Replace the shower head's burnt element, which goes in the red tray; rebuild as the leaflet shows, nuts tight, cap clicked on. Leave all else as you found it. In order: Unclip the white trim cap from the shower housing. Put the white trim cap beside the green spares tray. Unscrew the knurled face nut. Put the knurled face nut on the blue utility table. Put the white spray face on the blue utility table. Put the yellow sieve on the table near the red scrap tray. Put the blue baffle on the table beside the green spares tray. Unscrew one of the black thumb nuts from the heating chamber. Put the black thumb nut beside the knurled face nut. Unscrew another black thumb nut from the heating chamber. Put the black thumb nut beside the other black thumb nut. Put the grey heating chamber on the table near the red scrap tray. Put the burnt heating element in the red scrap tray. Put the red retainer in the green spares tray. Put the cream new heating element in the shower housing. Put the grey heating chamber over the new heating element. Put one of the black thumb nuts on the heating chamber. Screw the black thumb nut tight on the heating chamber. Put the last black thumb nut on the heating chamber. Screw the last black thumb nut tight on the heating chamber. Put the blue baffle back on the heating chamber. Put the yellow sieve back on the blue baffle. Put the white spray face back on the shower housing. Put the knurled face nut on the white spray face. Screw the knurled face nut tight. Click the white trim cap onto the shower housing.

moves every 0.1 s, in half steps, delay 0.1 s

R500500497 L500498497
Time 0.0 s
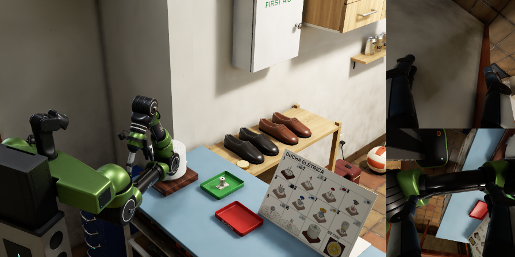C530 R448743603500600500543500590126t500425646i512574647m488574647e469767646 L275858761483588545454533418126t500575645i512426647m488426647e314827670

B499495502
B498484506
B497468513
L506490495 B496454518
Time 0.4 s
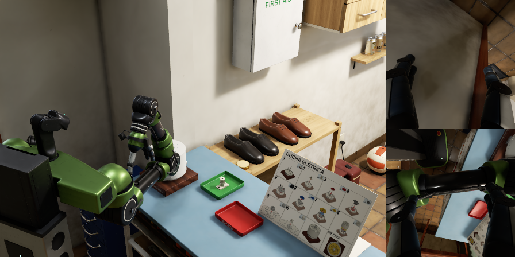C530 R450743602501600499542500591126t500425646i512574647m488574647e470767645 L275859758483588544455533417126t500575645i512426647m488426647e315827668

B494445522
B494441523
B494443522
R496498501 B495450520
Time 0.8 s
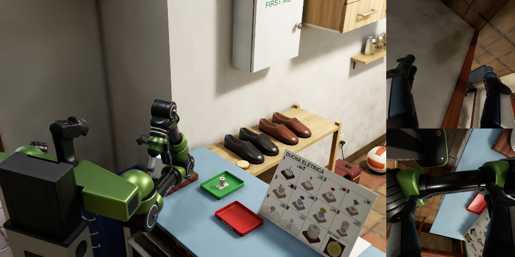C530 R469743594500600500537500593126t500425646i512574647m488574647e485768640 L284857739480588544460533415126t500575645i512426647m488426647e328827654

B496462516
B498476510
hold
hold
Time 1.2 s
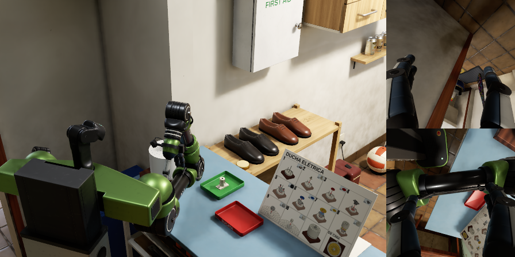C530 R481743591500600500533500594126t500425646i512574647m488574647e495768637 L290857728478588543463533413126t500575645i512426647m488426647e338827643

hold
hold
hold
hold
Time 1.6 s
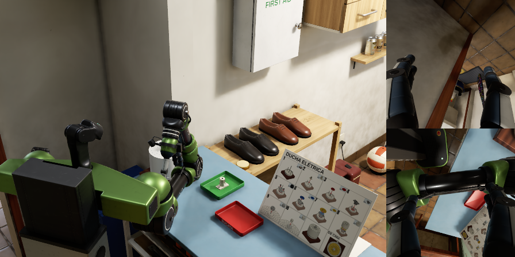C530 R479743592500600500533500594126t500425646i512574647m488574647e495767637 L289858729479588543463533413126t500575645i512426647m488426647e338827643

hold
hold
hold
hold
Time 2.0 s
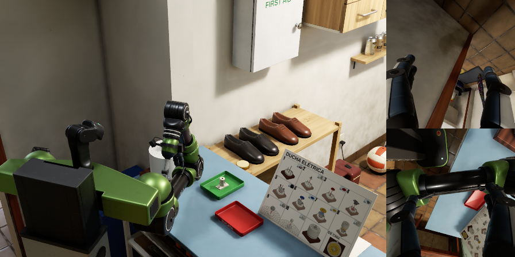C530 R480743591500600500533500594126t500425646i512574647m488574647e495767637 L289858729479588543463533413126t500575645i512426647m488426647e338827643

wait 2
R501496497 L501494497
R501486497e500490500 L501484497e501486502
R501472497e500476500 L501472497e501472502
R502458496e500462500 L502456499e501456502
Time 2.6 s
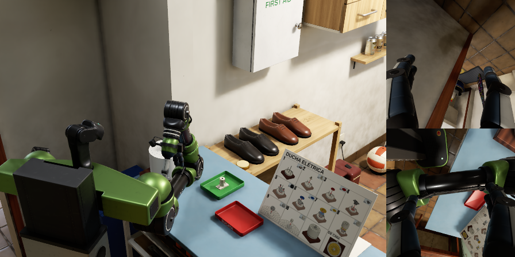C530 R480743591500600500533500594126t500425646i512574647m488574647e495767637 L289857729479588543463533413126t500575645i512426647m488426647e338826643

R502446496e500450500 L501444497e499446503
R502434496e500438500 L501432497e500440504
R501432497e500436500 L501428497e499438506
R501436497e500438500 L501432497e500438504
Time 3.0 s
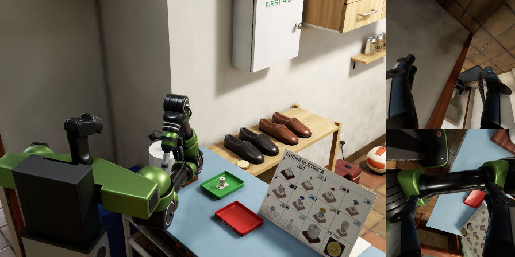C530 R480735591500600500533500594126t500425646i512574647m488574647e495759637 L289850729479588543463533413126t500575645i512426647m488426647e338819643

R501440497e500444500 L502438499e499440503
R502442496e500444500 L502440499e499440503
R502440496e500444500 L502438499e499440503
R502442496e500446500 L501440497e501440502
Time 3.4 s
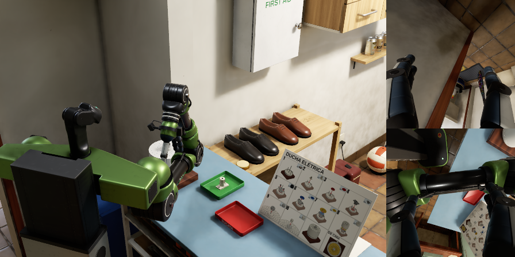C530 R480725592500600500533500594126t500425646i512574647m488574647e495749637 L289840729479588543463533413126t500575645i512426647m488426647e338810643

R501442497e500446500 L501440497e501440502
R501442497e500446500 L501440497e501440502
R501442497e500446500 L501438497e501440502
R502442496e500446500 L501438497e501440502
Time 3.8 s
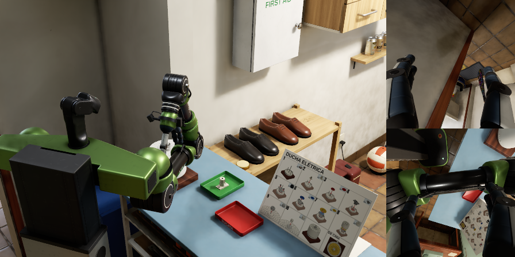C530 R480716591500600500533500594126t500425646i512574647m488574647e495740637 L289830729479588543463533413126t500575645i512426647m488426647e338801643

R502442496e500446500 L501440497e501440502
R502442496e500446500 L501440497e501440502
R502442496e500446500 L502440499e501440502
R501442497e500446500 L502440499e501440502
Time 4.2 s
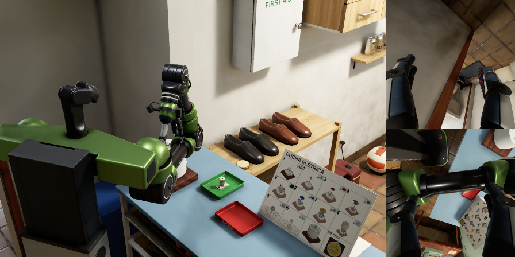C530 R480707591500600500533500594126t500425646i512574647m488574647e495731637 L289821729479588543463533413126t500575645i512426647m488426647e338792643

R501442497e500446500 L502440499e501440502
R501444497e500448500 L501442497e501440502
R502452496e499456498 L501450497e502442499
R502464496e499468498 L501460497e502452499
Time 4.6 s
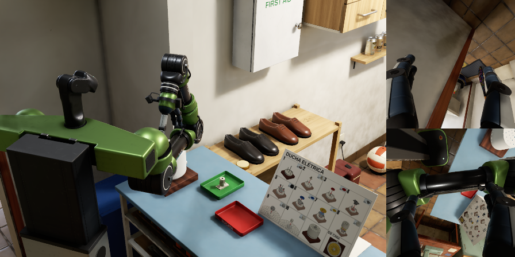C530 R480698592500600500533500594126t500425646i512574647m488574647e495722637 L289812729479588543463533413126t500575645i512426647m488426647e338782643

R502478496
hold
hold
hold
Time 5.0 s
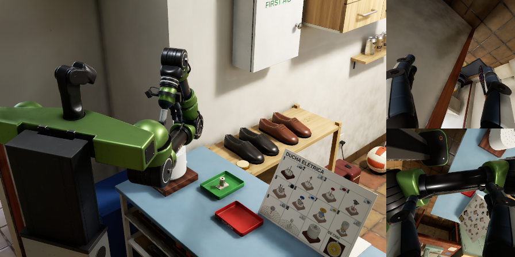C530 R480693591500600500533500594126t500425646i512574647m488574647e495718637 L289808729479588543463533413126t500575645i512426647m488426647e338777643

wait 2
R501496494 L502494496
R501490494e500494500 L502488496e501490502
R502480496e500484500 L502478496e501478502
R501466497e500470500 L501464497e501462502
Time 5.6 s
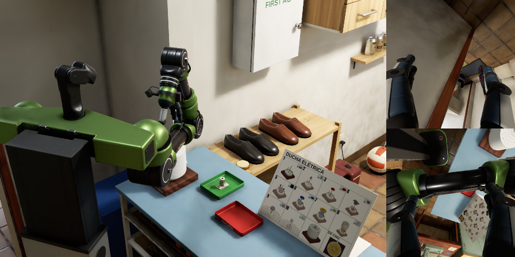C530 R480693591500600500533500594126t500425646i512574647m488574647e495717637 L289807729479588543463533413126t500575645i512426647m488426647e338777643

R502452496e500456500 L501450497e499450503
R501440494e498444501 L501436497e500442504
R501430494e498434501 L501428497e499438506
R502432496e498436501 L501430497e499438506
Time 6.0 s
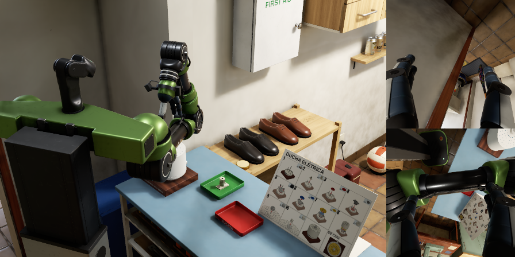C530 R480686592500600500533500594126t500425646i512574647m488574647e495711637 L289801729479588543463533413126t500575645i512426647m488426647e338770643

R501436497e500440500 L501434497e500440504
R501440497e500446500 L501438497e499440503
R501442497e500446500 L502438499e499440503
R502444496e500448500 L502440496e501440502
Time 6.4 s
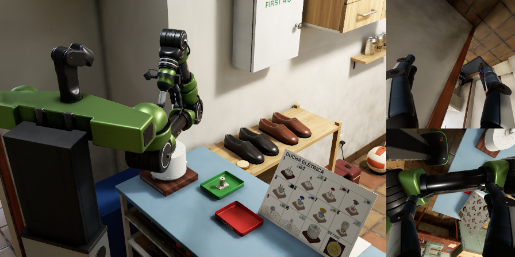C530 R480676591500600500533500594126t500425646i512574647m488574647e495700637 L289791729479588543463533413126t500575645i512426647m488426647e338761643

R502442496e500448500 L502440496e501440502
R502442496e500446500 L502440496e501440502
R502440496e500444500 L501438497e499440503
R502444496e500448500 L501442497e499440503
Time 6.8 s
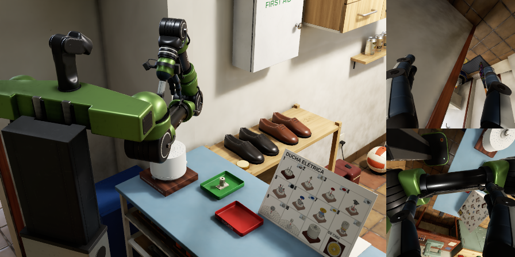C530 R480667592500600500533500594126t500425646i512574647m488574647e495691637 L289782729479588543463533413126t500575645i512426647m488426647e338752643

R502440496e500444500 L501438497e499440503
R502442496e500446500 L501440497e499440503
R502444496e500448500 L501442497e501440502
R501444494e500448500 L501440497e501440502
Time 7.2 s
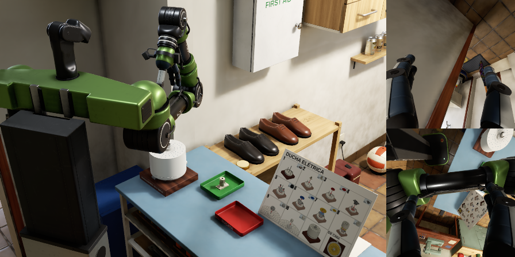C530 R480658592500600500533500594126t500425646i512574647m488574647e495682637 L289773729479588543463533413126t500575645i512426647m488426647e338743643

R501444494e500448500 L502440496e501440502
R501442494e498446501 L502440496e501440502
R502446496e497450499 L502444496e501440502
R502454496e499460498 L502454499e501444502
